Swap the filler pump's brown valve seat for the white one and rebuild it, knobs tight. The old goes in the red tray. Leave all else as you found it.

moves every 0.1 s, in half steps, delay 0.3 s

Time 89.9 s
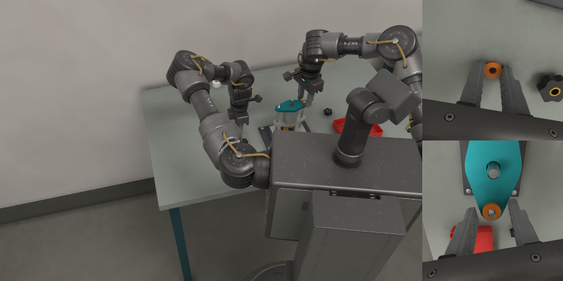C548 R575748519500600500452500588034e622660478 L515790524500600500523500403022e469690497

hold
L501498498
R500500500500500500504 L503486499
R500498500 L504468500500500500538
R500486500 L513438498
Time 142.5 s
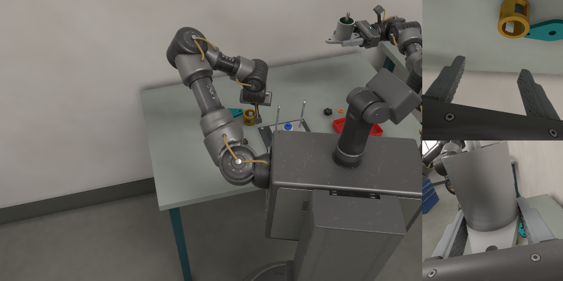C548 R604702553403500477477500597058e657698488 L529761531514577562403500522066e466675491

L496516503
hold
hold
hold
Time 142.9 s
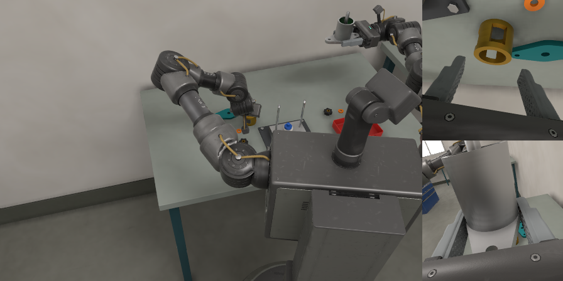C548 R603702553403500477477500597058e657698488 L525773533518577561404500528066e458686490

L499498497500502500500
hold
hold
hold
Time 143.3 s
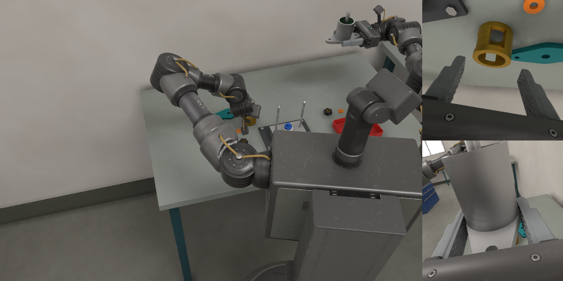C548 R604702553403500477477500597058e657698488 L525773533518577561404500529066e457687489

L501500498
hold
L503510504
L506520510
L507534517
L508538523
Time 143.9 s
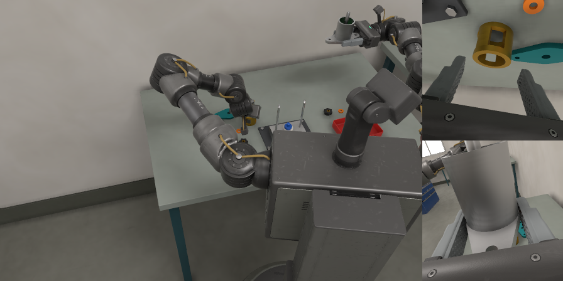C548 R604702553403500477477500597058e657698488 L525774533518577561404500529066e457687489

L505538521
L506528515
L502514505
L502504501503500499481
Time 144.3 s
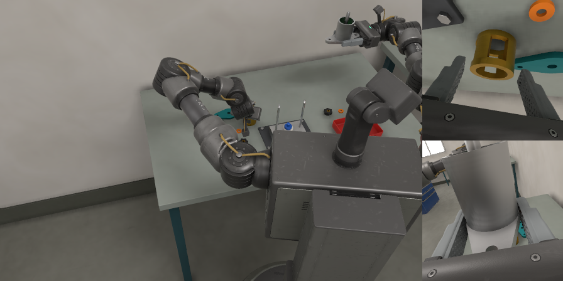C548 R604702553403500477477500597058e657698488 L526781537518577561404500529066e459692491

hold
L499498497500500500500
hold
L499496497
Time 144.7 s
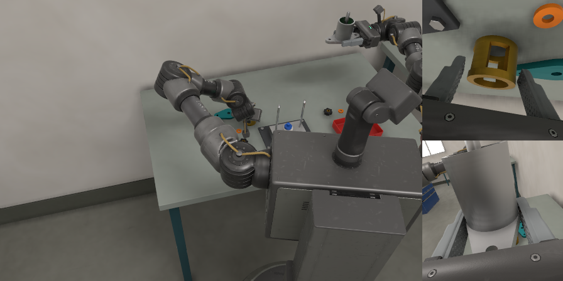C548 R604702552403500477477500597058e657698488 L527784539519576562404500529057e459696492

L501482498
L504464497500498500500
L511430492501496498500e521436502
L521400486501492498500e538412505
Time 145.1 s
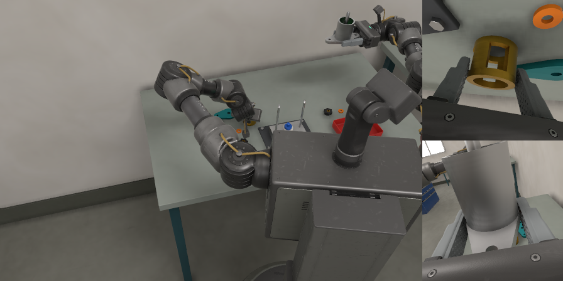C548 R604702553403500477477500597058e657698488 L527783539518577561404500529055e459695492

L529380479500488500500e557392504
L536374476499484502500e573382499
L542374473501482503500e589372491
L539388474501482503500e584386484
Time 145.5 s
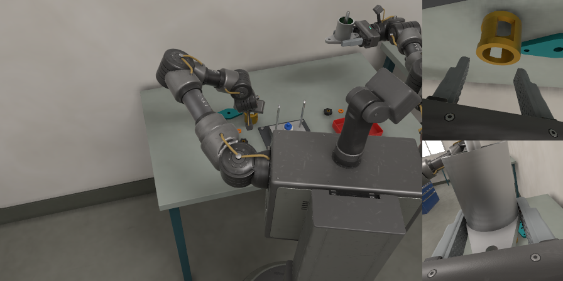C548 R604702553403500477477500597058e657698488 L529769537517576562403501526056e462685492

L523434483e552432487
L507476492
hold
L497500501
